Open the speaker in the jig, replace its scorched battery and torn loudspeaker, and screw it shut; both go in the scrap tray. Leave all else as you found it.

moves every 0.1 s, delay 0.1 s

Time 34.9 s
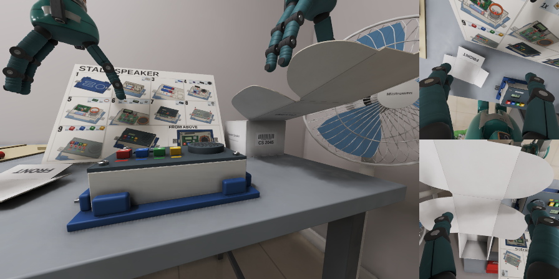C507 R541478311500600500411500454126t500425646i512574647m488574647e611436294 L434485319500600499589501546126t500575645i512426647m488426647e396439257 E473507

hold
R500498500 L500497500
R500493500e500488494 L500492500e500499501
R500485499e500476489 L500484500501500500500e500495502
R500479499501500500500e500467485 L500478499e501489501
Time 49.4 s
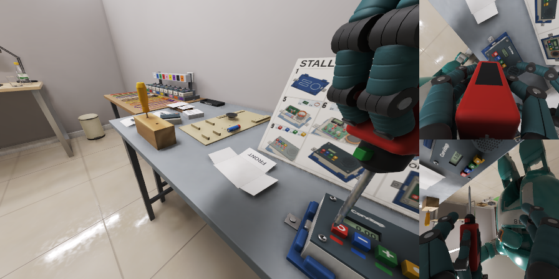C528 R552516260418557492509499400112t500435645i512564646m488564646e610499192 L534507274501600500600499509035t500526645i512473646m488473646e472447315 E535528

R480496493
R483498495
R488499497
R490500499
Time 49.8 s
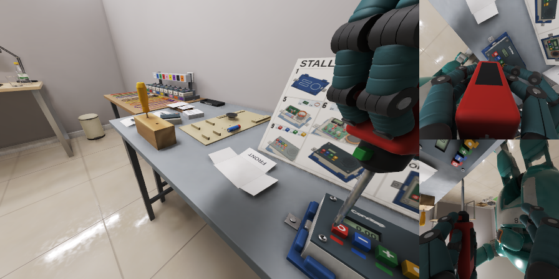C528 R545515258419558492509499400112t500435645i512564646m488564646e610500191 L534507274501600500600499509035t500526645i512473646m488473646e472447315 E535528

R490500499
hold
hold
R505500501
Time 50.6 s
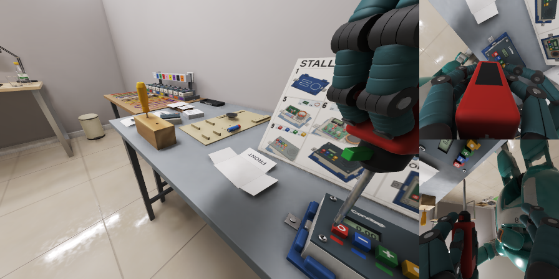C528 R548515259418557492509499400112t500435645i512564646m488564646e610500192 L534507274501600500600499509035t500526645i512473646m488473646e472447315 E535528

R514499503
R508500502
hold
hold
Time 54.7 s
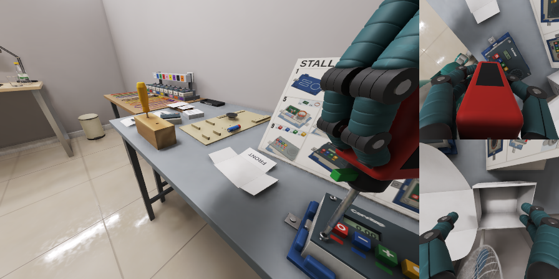C528 R623520254500600500570500571112t500435645i512564646m488564646e616453180 L535513274500600501600500509035t500526645i512474646m488474646e474450316 E535528

hold
L499509501
hold
hold
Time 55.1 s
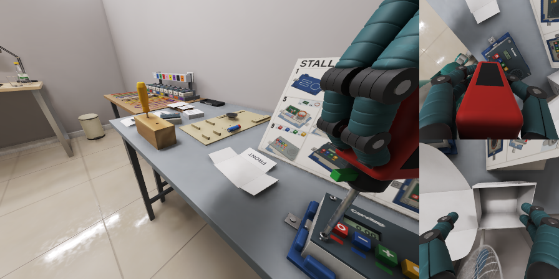C528 R623520254500600500570500571112t500435645i512564646m488564646e616453179 L535513274500600501600500509035t500526645i512474646m488474646e474450316 E535528

L499508500
hold
hold
hold
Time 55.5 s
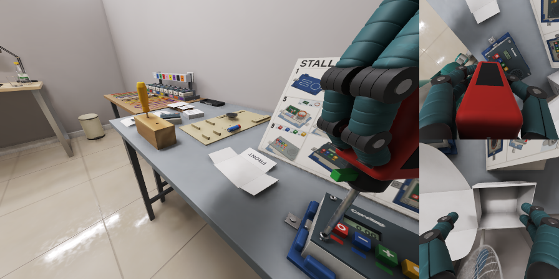C528 R623520254500600500570500571112t500435645i512564646m488564646e616453179 L535513274500600501600500509035t500526645i512474646m488474646e474450316 E535528

hold
hold
hold
hold
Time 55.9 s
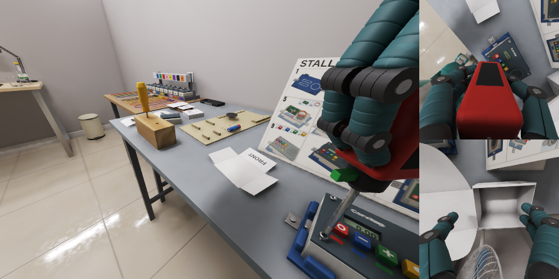C528 R623520254500600500570500571112t500435645i512564646m488564646e616453179 L535513274500600501600500509035t500526645i512474646m488474646e474450315 E535528

hold
L499499501
L501490498
L513486487
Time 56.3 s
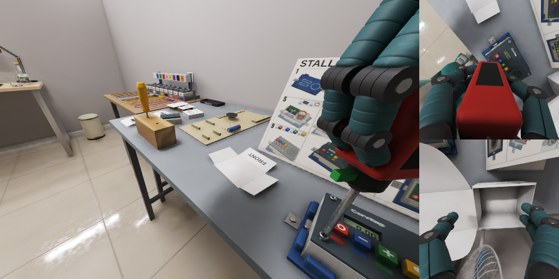C528 R623520254500600500570500571112t500435645i512564646m488564646e616453179 L535513274499600501600501509035t500526645i512474646m488474646e474449315 E535528

L526486474
L536493463
L541498459499500500500
L539501460
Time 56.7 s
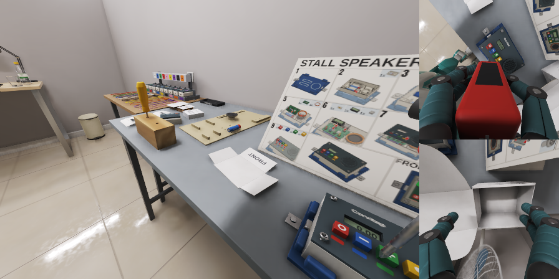C528 R623520254500600501570499571112t500435645i512564646m488564646e616452179 L546508262499600501600501509035t500526645i512474646m488474646e490447304 E535528

L534501465
L525500474
L517500483
L509500492
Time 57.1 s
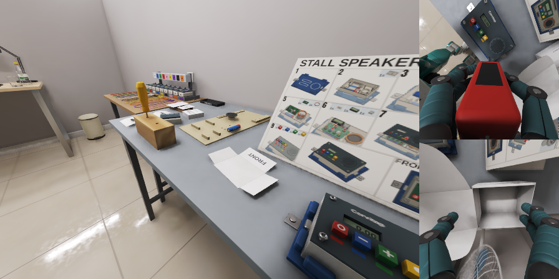C528 R623520254500600500570500571112t500435645i512564646m488564646e616452179 L559508250499600501600501509035t500526645i512474646m488474646e500447294 E535528

hold
hold
hold
L500503500
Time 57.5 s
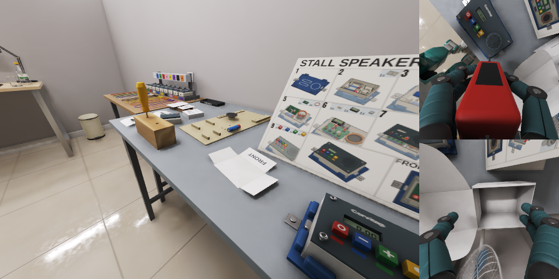C528 R623520254500600500570500571112t500435645i512564646m488564646e616452179 L561508247499600501600501509035t500526645i512474646m488474646e502447292 E535528

L501507500
L501509500
L500508500
L500507500
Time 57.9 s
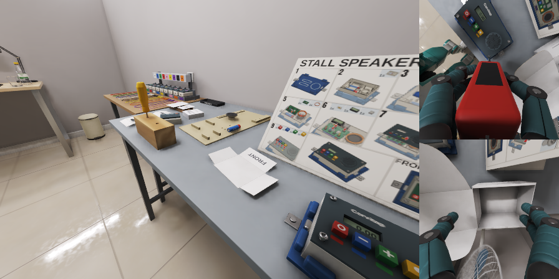C528 R623520254500600500570500571112t500435645i512564646m488564646e616452179 L561511247500600501600500509035t500526645i512474646m488474646e502449292 E535528

L500506500
L500506501
L500506500
L500507500
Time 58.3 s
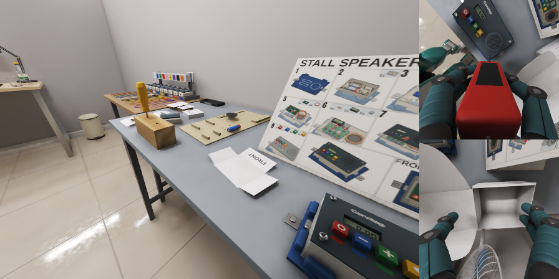C528 R623520254500600500570500571112t500435645i512564646m488564646e616452179 L561514248499600501600501509035t500526645i512474646m488474646e503450292 E535528

L500508500
L500508501
hold
hold
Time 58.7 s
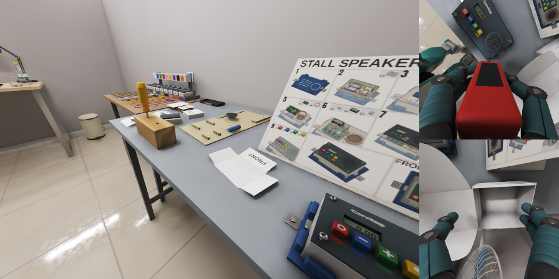C528 R623520254500600500570500571112t500435645i512564646m488564646e616453179 L562514247500600500600500509035t500526645i512474646m488474646e503451292 E535528

hold
hold
hold
L500507501
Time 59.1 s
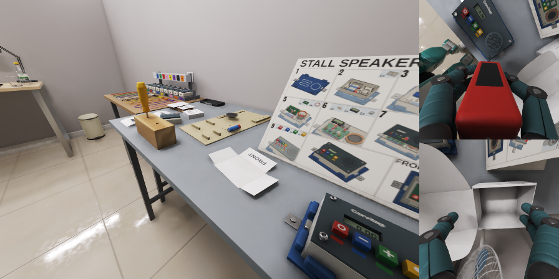C528 R623520254500600500570500571112t500435645i512564646m488564646e616453179 L562514247500600500600500509035t500526645i512474646m488474646e503451292 E535528

hold
L500507501
hold
L500507500
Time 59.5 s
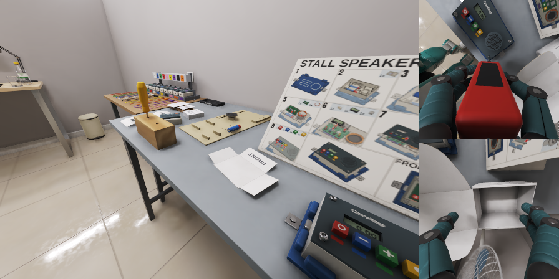C528 R623520254500600500570500571112t500435645i512564646m488564646e616453179 L562514248500600500600500509035t500526645i512474646m488474646e503450293 E535528

hold
L500507501
L500507501
hold
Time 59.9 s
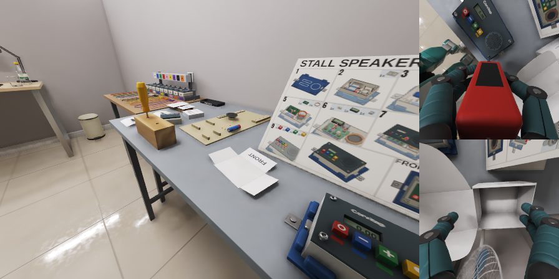C528 R623520254500600500570500571112t500435645i512564646m488564646e616453179 L562513248500600500600500509035t500526645i512474646m488474646e503450292 E535528

hold
hold
hold
hold
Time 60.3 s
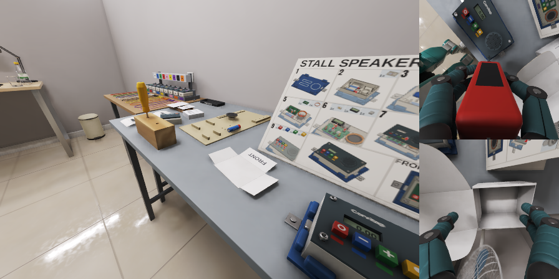C528 R623520254500600500570500571112t500435645i512564646m488564646e616453179 L562513248500600500600500509035t500526645i512474646m488474646e503450292 E535528

hold
hold
hold
hold
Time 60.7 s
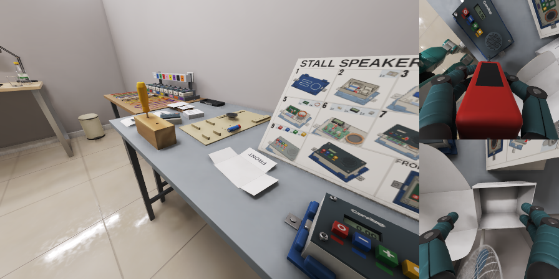C528 R623520254500600500570500571112t500435645i512564646m488564646e616453179 L562513248500600500600500509035t500526644i512474646m488474646e503450292 E535528

hold
hold
hold
hold
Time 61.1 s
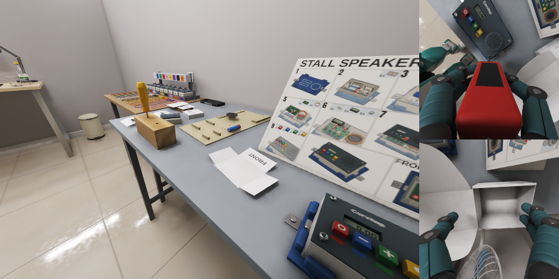C528 R623520254500600500570500571112t500435645i512564646m488564646e616453179 L562513248500600500600500509035t500526644i512474646m488474646e503450292 E535528

hold
hold
hold
L500508501
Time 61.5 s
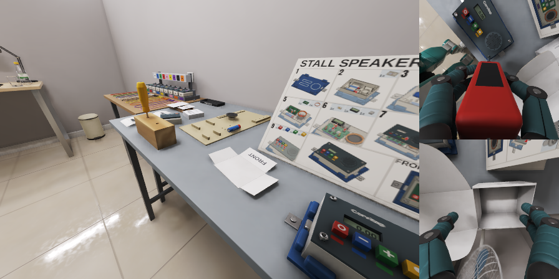C528 R623520254500600500570500571112t500435645i512564646m488564646e616453179 L562513248500600500600500509035t500526644i512474646m488474646e503450292 E535528

hold
hold
hold
hold
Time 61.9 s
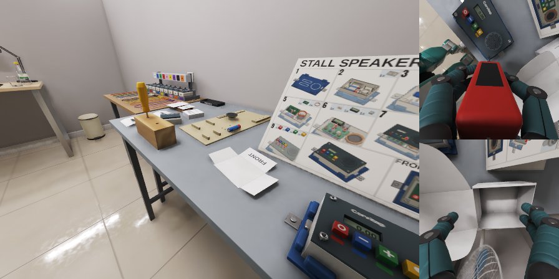C528 R623520254500600500570500571112t500435645i512564646m488564646e616453179 L562513248500600500600500509035t500526645i512474646m488474646e503450292 E535528

hold
hold
hold
hold
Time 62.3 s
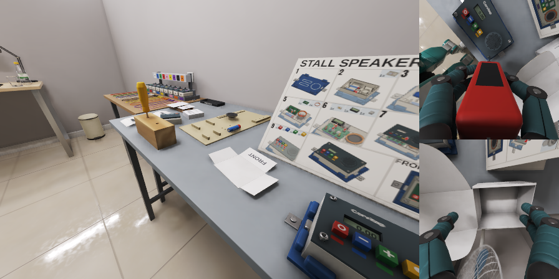C528 R623520254500600500570500571112t500435645i512564646m488564646e616453179 L562513248500600500600500509035t500526645i512474646m488474646e503450292 E535528

L499499500
L501491502
L510485511
L520484521
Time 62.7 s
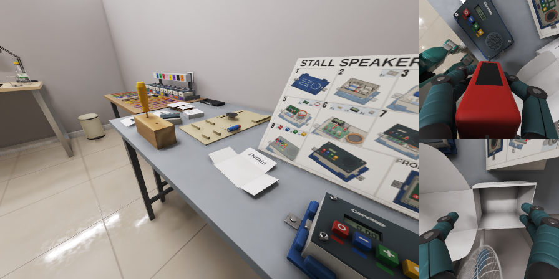C528 R623520254500600500570500571112t500435645i512564646m488564646e616452179 L562512248499600500600501509035t500526645i512474646m488474646e503449292 E535528

L527491526
L529498528
L524501524
L516501517
